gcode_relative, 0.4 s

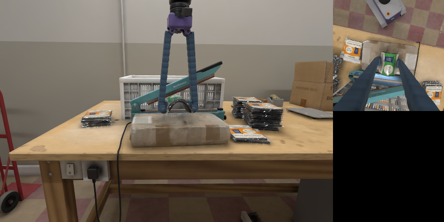R 734 -400 862, -1 0 -100, 64 77 -1, 83. Camera 323 93 997, 67 -71 -23, -72 -69 1

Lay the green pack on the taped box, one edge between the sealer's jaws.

G91 G1 X28.7 Y-30.6 Z-8.3 A0.0 B0.0 C-0.3 S82.2
